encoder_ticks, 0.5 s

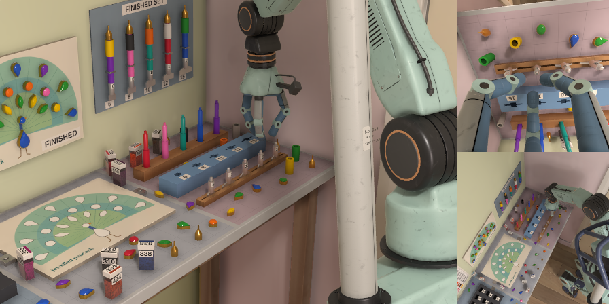R joints 6 22 101 -1 51 -77, 454 -52 93, -7 -2 -100, 31 95 -4, 23, tips 0 -20 147, 17 10 146, -17 10 146. Torso joints 209. Camera -739 886 733, 74 -53 -41, -57 -82 2
2112,2294,3196,2041,2627,1174,23,0,-20,147,17,10,146,-17,10,146,209

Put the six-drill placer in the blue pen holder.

2110,2290,3245,2060,2549,1109,24,0,-20,146,17,10,146,-17,10,146,209
